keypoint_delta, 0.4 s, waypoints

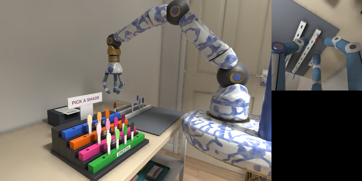R -112 159 849, 0 100 -1, -84 0 55, 36, tips 0 -26 146, 22 13 146, -22 13 146. Base. Camera 325, 0 18 98, 100 -3 0

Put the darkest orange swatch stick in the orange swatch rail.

R499548534495500504502499498t500500500i499500500m500500500 B500500500
